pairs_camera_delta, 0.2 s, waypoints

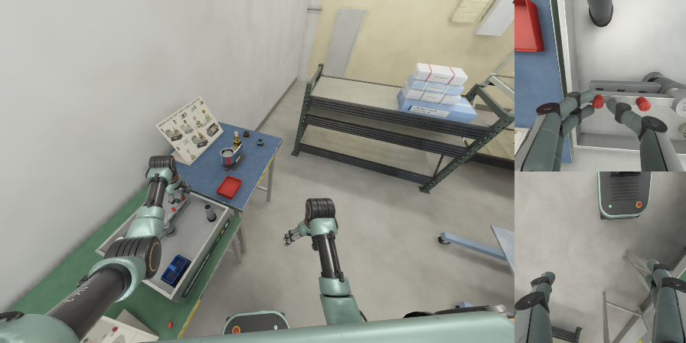R 190 275 708, 0 68 74, -100 5 -5, 126, tips 0 -75 146, 12 74 147, -12 74 147. L -351 120 814, -5 62 78, -41 70 -58, 17, tips 0 18 145, 12 -17 147, -12 -15 146. Base. Camera 1661, 0 -68 -74

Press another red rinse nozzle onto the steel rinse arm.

R: position x=+0 y=+0 z=+0 | L: position x=+0 y=+0 z=+0 grip=+13 thumb thumb_x=+0 thumb_y=+5 thumb_z=+0 index index_x=+0 index_y=-7 index_z=-1 middle middle_x=+0 middle_y=-7 middle_z=-1 | base forward=+0 left=-1 turn_left=+0.1
